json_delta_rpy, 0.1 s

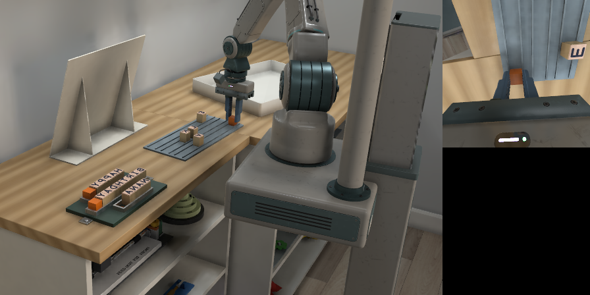R 354 -396 833, 0 0 -100, 98 -19 -1, 21. Base. Camera -176 1294 1505, 29 -87 -40, -94 -34 5

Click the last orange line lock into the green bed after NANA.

{"arm": {"position": {"x": 0.1, "y": 0.2, "z": 2.1}, "grip": 0.12}}
